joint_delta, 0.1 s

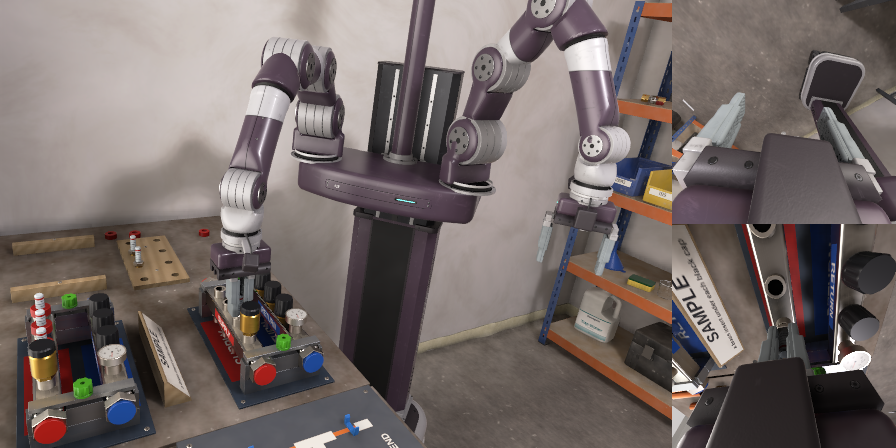R joints -7 44 28 70 0 38 136, 522 -130 106, 0 0 -100, -77 63 0, 12. L joints 52 9 19 124 0 29 -52, 239 417 226, 0 0 -100, 0 -100 0, 94. Torso joints 767. Base. Camera 1235 276 600, -88 -29 -36, -35 93 10

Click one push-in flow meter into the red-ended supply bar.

R498493502506499498503497 L500499499500500503500500 B500500500
